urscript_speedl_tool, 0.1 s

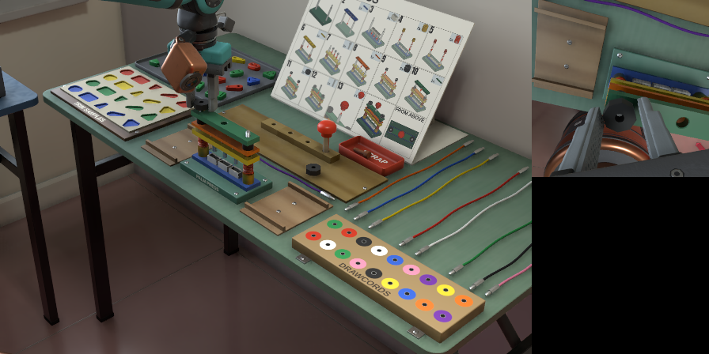R -118 677 1376, 1 100 0, 93 -1 -36, 36. Base. Camera 811, 0 52 85, 100 -1 0

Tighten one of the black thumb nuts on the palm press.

speedl(in_tool([-0.005, -0.005, -0.004, 0.00, 0.00, -1.02]), a=5)
rq_move(156)
set_base([0.000, 0.000, 0.00])
